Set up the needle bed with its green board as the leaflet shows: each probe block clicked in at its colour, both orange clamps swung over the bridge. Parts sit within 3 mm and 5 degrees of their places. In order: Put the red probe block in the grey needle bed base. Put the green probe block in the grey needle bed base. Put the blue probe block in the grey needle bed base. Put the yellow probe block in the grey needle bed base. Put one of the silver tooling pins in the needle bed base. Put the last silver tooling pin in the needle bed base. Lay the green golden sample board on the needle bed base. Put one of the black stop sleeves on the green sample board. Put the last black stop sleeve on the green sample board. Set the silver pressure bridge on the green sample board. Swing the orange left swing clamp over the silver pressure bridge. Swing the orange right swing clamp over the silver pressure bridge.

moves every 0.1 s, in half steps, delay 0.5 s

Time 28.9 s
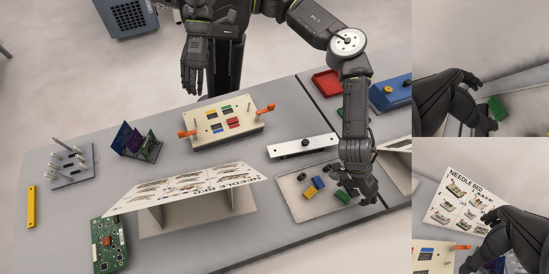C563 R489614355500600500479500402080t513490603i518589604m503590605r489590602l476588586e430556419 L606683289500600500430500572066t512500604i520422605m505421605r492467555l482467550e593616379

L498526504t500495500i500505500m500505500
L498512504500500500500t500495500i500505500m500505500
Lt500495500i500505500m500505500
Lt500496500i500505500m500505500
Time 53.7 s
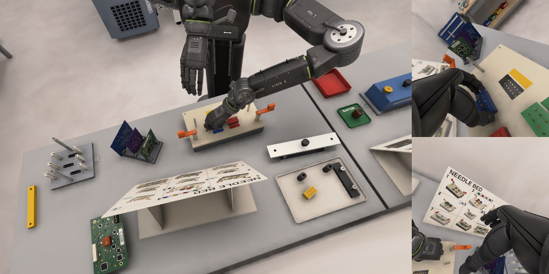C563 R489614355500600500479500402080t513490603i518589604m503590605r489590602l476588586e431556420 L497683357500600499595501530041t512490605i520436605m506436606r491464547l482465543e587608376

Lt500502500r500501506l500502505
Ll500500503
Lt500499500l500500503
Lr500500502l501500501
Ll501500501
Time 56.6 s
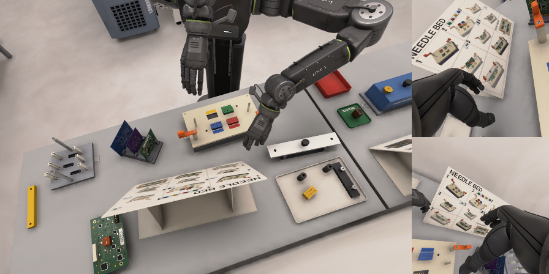C563 R489614355500600500479500402080t513490603i518589604m503590605r489590602l476588586e431556419 L530668331499600499552501586046t512490605i520431605m505431605r492466556l482467550e604603388

L563498449500454500500e490498490
L563498449499452498500e486494487
L563498449499452498500
L564498451499454498500
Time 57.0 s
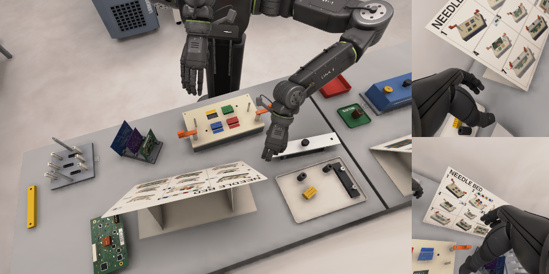C563 R489614355500600500479500402080t513490603i518589604m503590605r489590602l476588586e431556419 L542668322500600500525501597046t512490605i520431605m505431605r492466556l482467550e606604390

L564498451500454500500
L564498451500454500500
L563500449499454498500
L561508450499454498500
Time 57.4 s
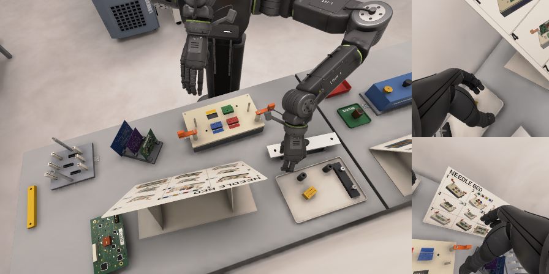C563 R489614355500600500479500402080t513490603i518589604m503590605r489590602l476588586e431556419 L554668312499600500495500600046t512490605i520431605m505431605r492466556l482467550e605604389

L560520451499454498500e457512465
L550544459499462498500e456518468
L539564468497472499500
L522566482497484499500
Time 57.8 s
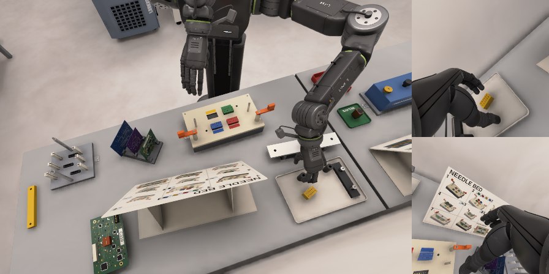C563 R489614355500600500479500402080t513490603i518589604m503590605r489590602l476588586e431556419 L566668303499600500467499594046t512490605i520431605m505431605r492466556l482467550e602605386

L509552492
L500530500
hold
hold
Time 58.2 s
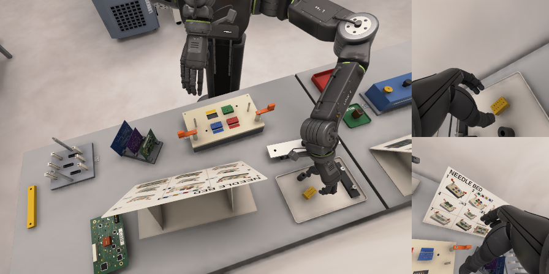C563 R489614355500600500479500402080t513490603i518589604m503590605r489590602l476588586e431556419 L576674294499600500444499583046t512490605i520431605m505431605r492466556l482467550e596607381

hold
hold
L497516502t500495500i500505500m500505500
L497532502502502499500
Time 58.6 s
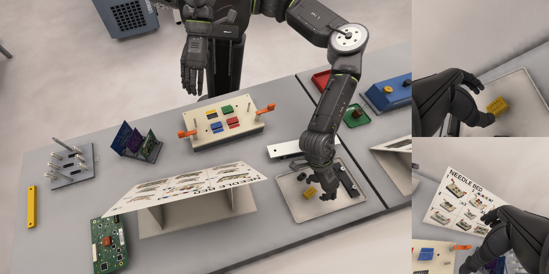C563 R489614355500600500479500402080t513490603i518589604m503590605r489590602l476588586e431556419 L578683292499600500439500580046t512490605i520431605m505431605r492466556l482467550e592612378

L497544502t500495500i500505500m500505500
L497546502501502497500t500496500i500505500m500505500
L498536504t500496500i500505500m500505500
L498526504t500496500i500505500m500505500
Lt500496500i500505500m500505500
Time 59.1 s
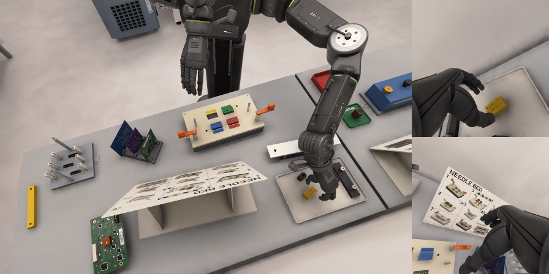C563 R489614355500600500479500402080t513490603i518589604m503590605r489590602l476588586e431556419 L578684292499600499440500580045t512489605i520432605m505432605r492466556l482467550e592613378

Lt500496500i500505500m500505500
L499498503t500495500i500505500m500505500
Lt500495500i500506500m500506500
Lt500499500i500502500m500501500
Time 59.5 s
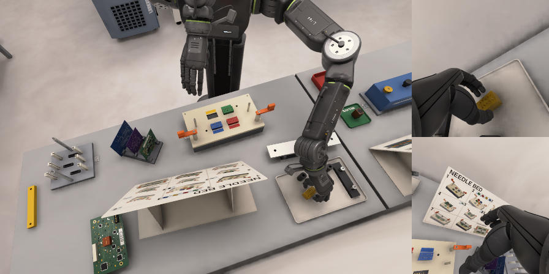C563 R489614355500600500479500402080t513490603i518589604m503590605r489590602l476588586e431556419 L578692292500600500440500580032t513484605i520439605m505439605r492466556l482467550e589617377

Lt500493498i500503499m500503498r500500499l500500499
Lt501486496i499505498m499505497r500500497l500500498
Lt502482494i499508497m499508496l501500498
Ll501500498
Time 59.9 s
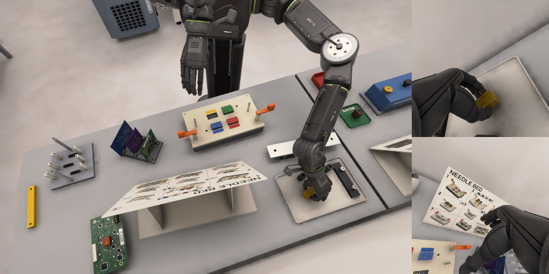C563 R489614355500600500479500402080t513490603i518589604m503590605r489590602l476588586e430556419 L578694292501600500440500580023t513479605i520444606m505444606r492466556l482467550e589618376

Li499509497m500509497r500500498l501500498
L499486503r500500498
L498474504r500500498l500500498
L498452504
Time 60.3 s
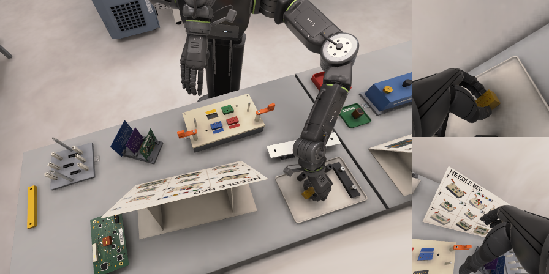C563 R489614355500600500479500402080t513490603i518589604m503590605r489590602l476588586e431556419 L578694292501600500440500580020t513478604i520446605m505445605r492466554l482467549e589618376

Re502502496 L495436507r500500498l500500498e512464505
L485416518500502500500
L468406532500504500500
L445416553500506500500r500499498l500499498
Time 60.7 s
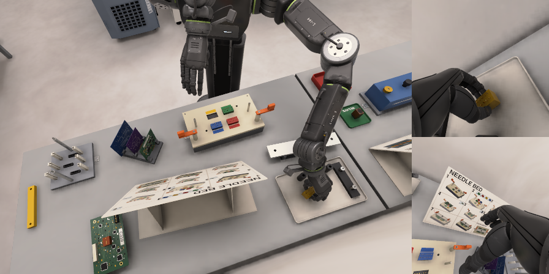C563 R489614355500600500479500402080t513490603i518589604m503590605r489590602l476588586e430556419 L578693292501600500440500580019t513478604i520446605m505446605r492466552l483467547e589618377

L425436569500508500500
L411464582502510499500e515474514
L407484587503512501500e507480508
L403496589503512501500t501483496r500499499l500499499e498486501
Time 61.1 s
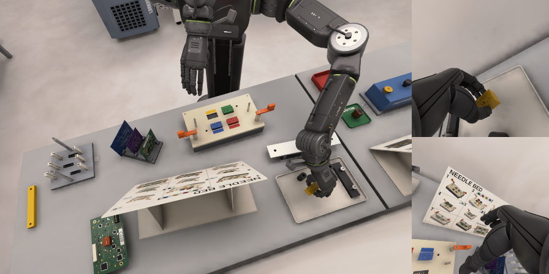C563 R489614355500600500479500402080t513490603i518589604m503590605r489590602l476588586e431556419 L576681294500600500441500581019t513478604i520446605m506446605r492466550l482467545e592612378

L402498590503512501500e490490494
L401498592500512500500e477478488
L401498592500512500500e464470482
L403500591503512501500e453458479
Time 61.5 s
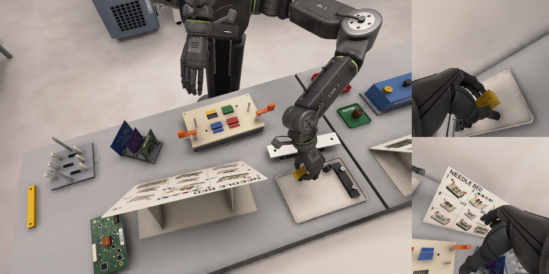C563 R489614355500600500479500402080t513490603i518589604m503590605r489590602l476588586e430556419 L563671306501600499445501584019t513478604i520446605m506446605r492465548l482466543e597605382

L403500591503512501500e437452474
L402500590503512501500e420438475
L403500591502510499500e403430476
L403498591502510499500e391434480
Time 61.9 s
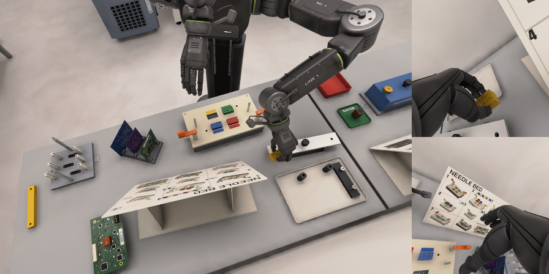C563 R489614355500600500479500402080t513490603i518589604m503590605r489590602l476588586e431556419 L546670321501600499452501587019t513478605i520446605m506446605r492465547l482465542e596602382

L403498591502512499500e385438486
L403498591503512501500e379444494
L403500591503512501500e371450501
L403500591501510502500e366452513
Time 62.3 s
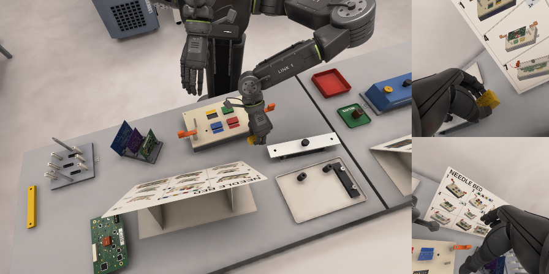C563 R489614355500600500479500402080t513490603i518589604m503590605r489590602l476588586e431556419 L529671337500600499458501591019t513478605i520446605m506446605r492465547l482465542e586594378

L408504588500510500500e374472513
L421520576500508500500e395502506
L441538558e417526497
L466546534
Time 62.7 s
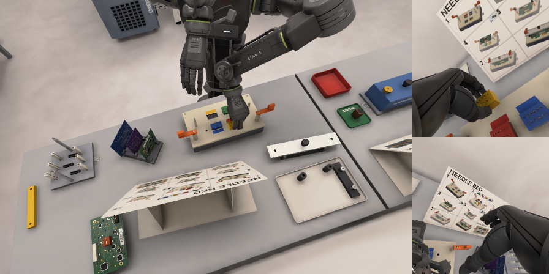C563 R489614355500600500479500402080t513490603i518589604m503590605r489590602l476588586e431556419 L512670353501600499464501593019t513478605i520446605m506446605r492465547l482465542e566582375

L484540516503502501500
L497526506
hold
hold
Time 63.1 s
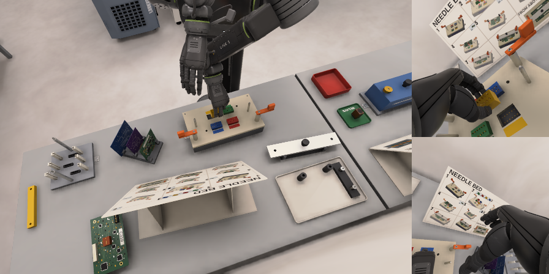C563 R488614355500600500479500402080t513490603i518589604m503590605r489590602l476588586e431556419 L496672367501600499469501595019t513478605i520446605m506446605r492465547l482465542e544576377

hold
hold
hold
hold
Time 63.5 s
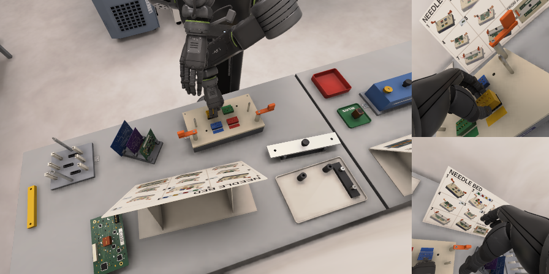C563 R489614355500600500479500402080t513490603i518589604m503590605r489590602l476588586e431556419 L493679370501600500470500596019t513478605i520446605m506446605r492465547l482465542e536582376

hold
L503500501
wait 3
L498500501499500498500
L498500501500502496500
L500502500
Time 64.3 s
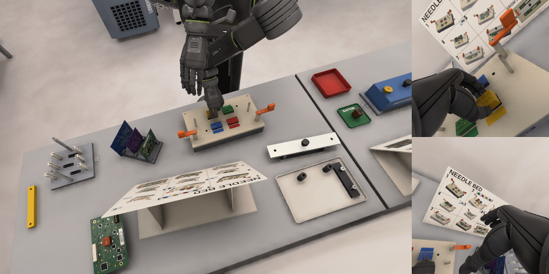C563 R488614355500600500479500402080t513490603i518589604m503590605r489590602l476588586e431556419 L493679370501600500470500596019t513478605i520446605m506446605r492465547l482465542e536582376

L500502500
L501504502
L501504502
L501506502
L501508502
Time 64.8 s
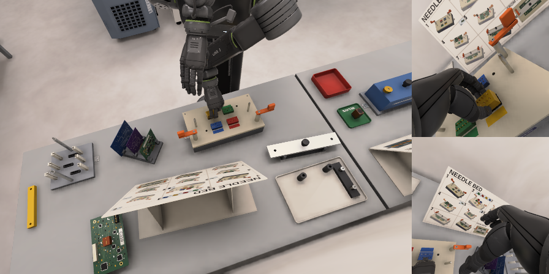C563 R489614355500600500479500402080t513490603i518589604m503590605r489590602l476588586e431556419 L493680370502600500471500596019t513478605i520446605m506446605r492465547l482465542e536583376

L499506503
hold
hold
hold
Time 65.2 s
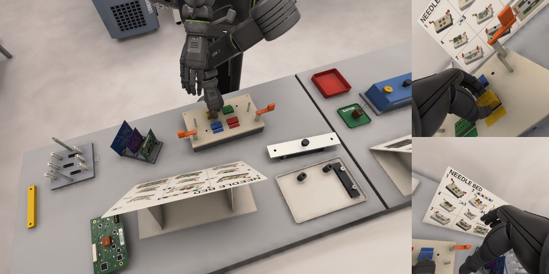C563 R489614355500600500479500402080t513490603i518589604m503590605r489590602l476588586e431556419 L493681370503600500471500596019t513478605i520446605m506446605r492465547l482465542e535583375

hold
L501504502t502478493i498509498
L501508502t504468486i498514495m499513494l500500501
L501512502t504466484i498516494m499515493
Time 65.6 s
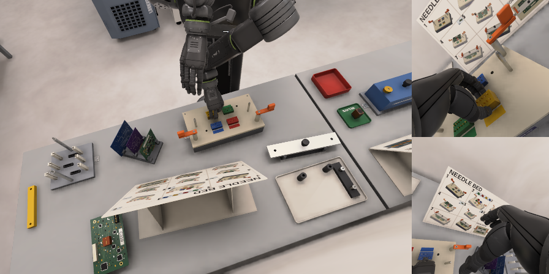C563 R488614355500600500479500402080t513490603i518589604m503590605r489590602l476588586e431556419 L493682370503600500471501596019t513478605i520447605m505447605r492465547l482465542e535584375

L501512502t504466484i498517494m499516493r499499500
L501514502
L501518502i497518493l500500499
L500520500
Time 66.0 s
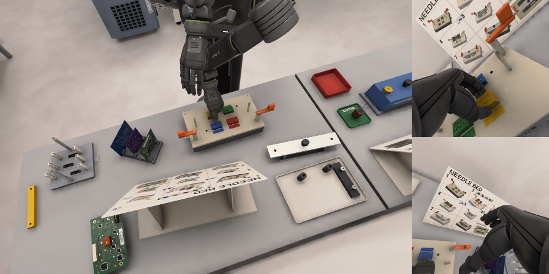C563 R489614355500600500479500402080t513490603i518589604m503590605r489590602l476588586e431556419 L493682370503600500471500596019t513478605i520446605m505447605r492465547l482465542e535584375

L502522499
L500524500
L500522500
L500514500
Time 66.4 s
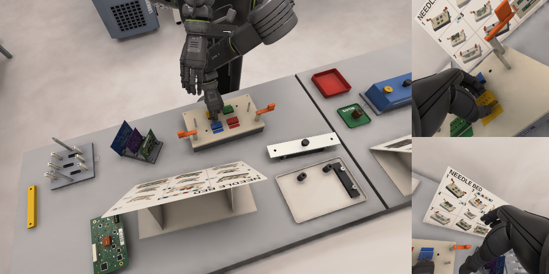C563 R489614355500600500479500402080t513490603i518589604m503590605r489590602l476588586e431556419 L493683370502600500471501596018t513477604i521446605m505446605r491464547l481465543e534586375

L500506500
L500500500e495494503
L501494502
hold
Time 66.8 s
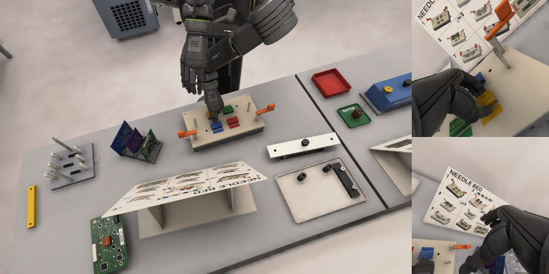C563 R489614356500600500479500402080t513490603i518589604m503590605r489590602l476588586e431556419 L493684370502600500471501596018t513477604i521447605m505447605r491464547l481465542e534586374

hold
hold
Lt502482494i498509497m500509496
Lt499500500i500501500m500501500
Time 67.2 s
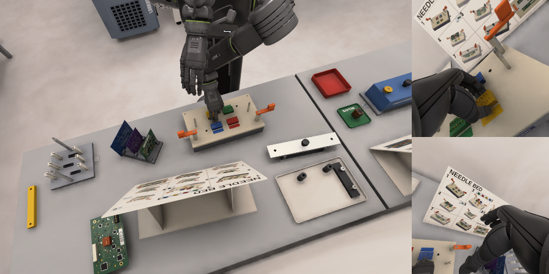C563 R489615355500600500479500402080t513490603i518589604m503590605r489590602l476588586e431556419 L493684370502600500471500596018t513477604i521447605m505447605r491464547l481465542e534586375

Lt500501500i500499500m500499500
Lt500501500i500498500m499498500
Lt500501500i500498500m500498500
Lt500502500i500497500m500497500
Lt500506500i500493500m500493500r500502502l501501502
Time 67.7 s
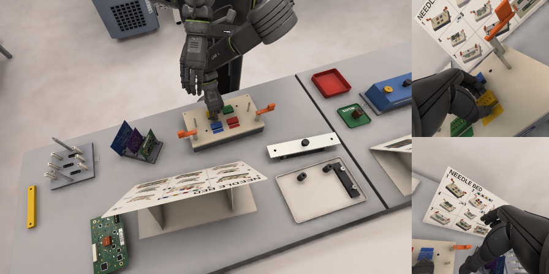C563 R489614355500600500479500402080t513490603i518589604m503590605r489590602l476588586e431556419 L494683370502600500471501596019t513478604i521447605m506447605r491464547l481465542e534585375

Lt500504500i499494500r500501502l501501504
Lt500502500r500502505
Lr500500504l500501505
Lt500499500
Lr500500502l500501503
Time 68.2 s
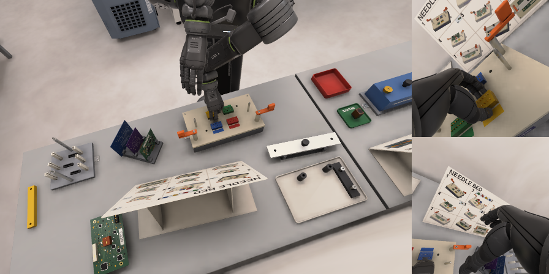C563 R488614355500600500479500402080t513490603i518589604m503590605r489590602l476588586e431556419 L493683370502600500471501596024t513481605i521444605m505444606r491464547l481465542e534585375

Lr500500502
hold
hold
L503474501t500501500i500498500m500499500r500500501
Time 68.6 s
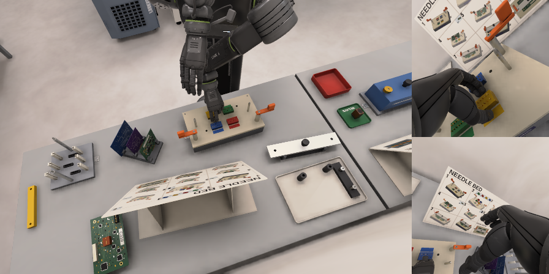C563 R488614355500600500479500402080t513490603i518589604m503590605r489590602l476588586e431556419 L493683370502600500471500596034t513484605i520438605m505438606r491466552l482466547e534585375

L510450497
L535432484500502500500r500501501
L565434472500506500500
L591454458500514500500e616456516
L607478449500520500500e627472516
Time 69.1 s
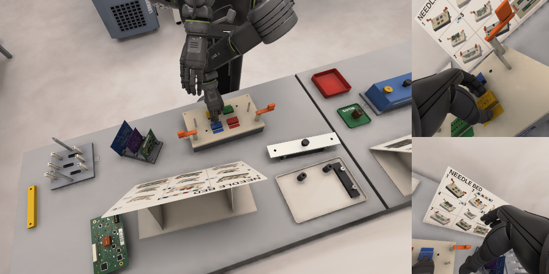C563 R489614355500600500479500402080t513490603i518589604m503590605r489590602l476588586e431556419 L494683370502600500471500596033t513484605i520438605m505438606r491465554l482468550e534585375

L615494447500524500500e648500516
L615498447500526500500e673534520
L615500447500526500500e690562533
L615500447500526500500e690580552
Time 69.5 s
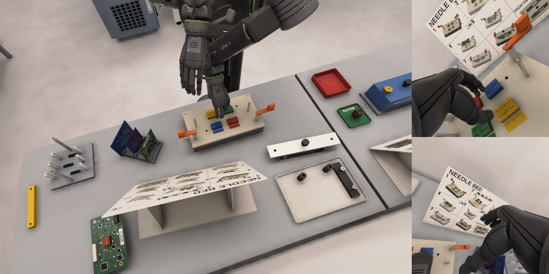C563 R488614355500600500479500402080t513490603i518589604m503590605r489590602l476588586e431556419 L501672366502600500474500596036t513484605i520436605m505437606r491466555l482468550e544577377

L618500448497526499500e678592572
L618498448497526499500e658596589
L616500449497526499500e632602596
L615500447500526500500e605598596
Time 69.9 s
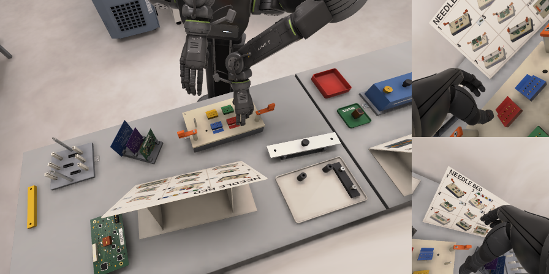C563 R489615355500600500479500402080t513490603i518589604m503590605r489590602l476588586e431556419 L521670356502600500489500599036t513485605i520436605m505437606r491466555l482468550e571576380

L616500444499526498500e580588590
L616498444499526498500e556572576
L617498446497526499500e537554560
L615498447498526501500e525536543
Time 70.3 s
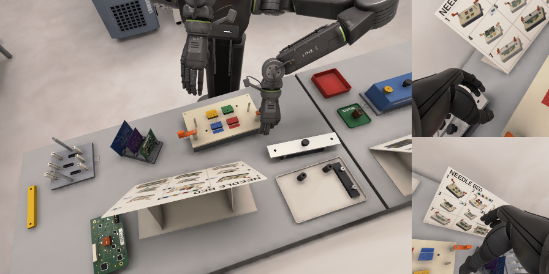C563 R489614355500600500479500402080t513490603i518589604m503590605r489590602l476588586e431556419 L542670346501600500505500600036t513485605i520436605m505437606r491466555l482468550e604591392

L615498447498526501500e515522526
L615496447497526499500e505512509
L615496447497528499500
L614498445499528498500
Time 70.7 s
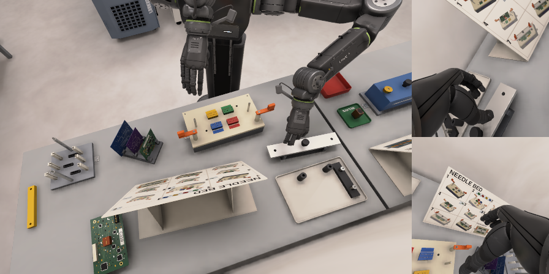C563 R489614355500600500479500402080t513490603i518589604m503590605r489590602l476588586e430556419 L563671336501600500522499598036t513485605i520436605m505437606r491466555l482468550e620607408

L612500446499526498500
L607506449499522498500
L587528459497516499500
L562548471497510499500
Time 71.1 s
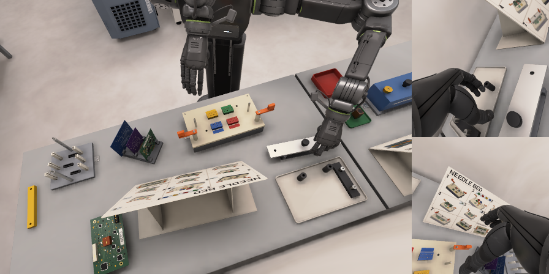C563 R489614355500600500479500402080t513490603i518589604m503590605r489590602l476588586e430556419 L584671326500600500537500593036t513485605i520436605m505437606r491466555l482468550e623612414

L533554485
L513546495
L503526501
hold
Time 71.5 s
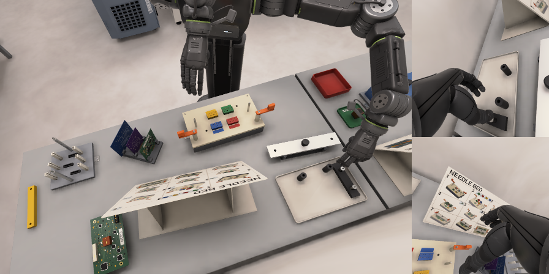C563 R489614355500600500479500402080t513490603i518589604m503590605r489590602l476588586e430556419 L604672316500600500551500586036t513485605i520436605m505437606r491466555l482468550e620612409

hold
hold
hold
hold
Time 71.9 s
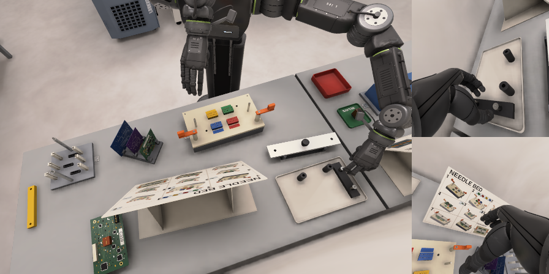C563 R489614355500600500479500402080t513490603i518589604m503590605r489590602l476588586e430556419 L611681313500600500554501584036t513485605i520436605m505437606r491466555l482468550e617615402

L495498503
L493496504
hold
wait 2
L499514503500502500500t500497500i500503500m500504500
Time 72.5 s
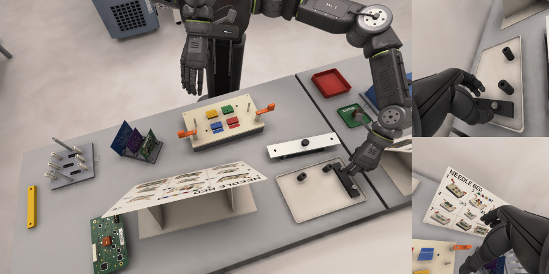C563 R489614355500600500479500402080t513490603i518589604m503590605r489590602l476588586e430556419 L611682313500600499553501584036t513485605i520436605m505437606r491466555l482468550e616615402

L500532504t500495500i500506500m500506500
L499544503t500495500
L499544503t500495500i500506500m500506500
L498536504t500496500i500506500m500506500
L498524504t500496500i500506500m500506500
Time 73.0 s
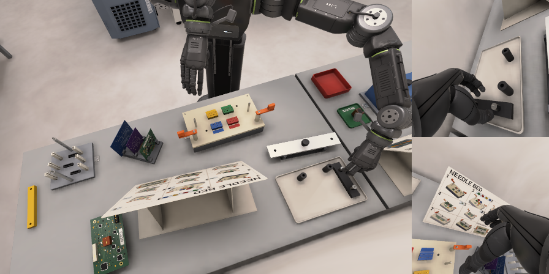C563 R489614355500600500479500402080t513490603i518589604m503590605r489590602l476588586e430556419 L610681313500600499554501584036t513485605i520436605m505437606r491466555l482468550e616615402

L498512504t500496500i500506500m500506500
Lt500496500i500506500m500506500
L499500503502500499500t500495500i500506500m500506500
Lt500495500i500506500m500506500
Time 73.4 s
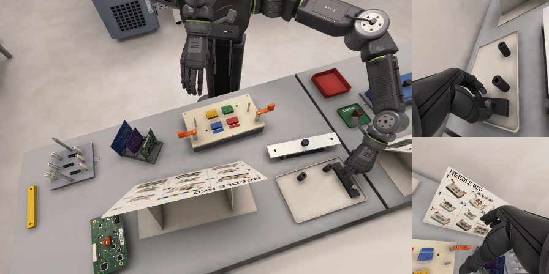C563 R489614355500600500479500402080t513490603i518589604m503590605r489590602l476588586e430556419 L610688313500600499554501584025t513480605i520442606m505443606r491466555l482468550e615618400

Lt500497500i500506500m500501499
Lt500497499i499503499m500503498
Lt500492497i498504498m500505497r500500499
Lt501488496i498504497m500507497r500500497l501500498
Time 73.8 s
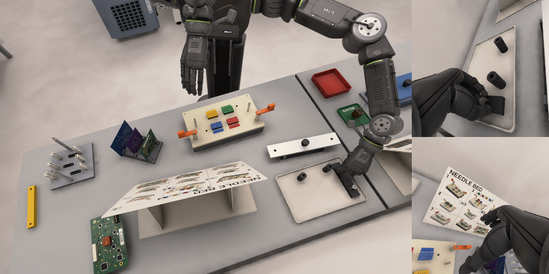C563 R489614355500600500479500402080t513490603i518589604m503590605r489590602l476588586e430556419 L610692313500600499554501584013t513475605i520449606m505450606r491466555l482468550e614620399

Lt501490497m500506498
L498494504i499504498
L498484504t500492498r500500498l501499498
L496472505m499506497r500500498
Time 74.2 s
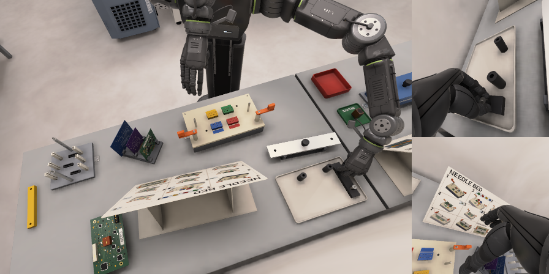C563 R489614355500600500479500402080t513490603i518589604m503590605r489590602l476588586e430556419 L610692313500600500554500584008t513473605i521454606m505452606r491466555l482468550e614620399

L490452506e509478511
L480436509r500500498l500500498e515466517
L450432517t501490497r500500498
L421442527t501488496i499505498m500506497l500500498
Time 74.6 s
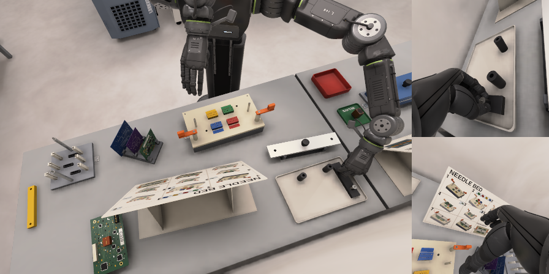C563 R489614355500600500479500402080t513490603i518589604m503590605r489590602l476588586e430556419 L610692313500600500554500584007t513472604i520453605m506453606r491466553l482468548e614620399

L394460536500498500500t501487496r500499498
L381478542i499506498l500499499
L373488544t500488496m499507497l500499499
L371492545499498503500r500499499
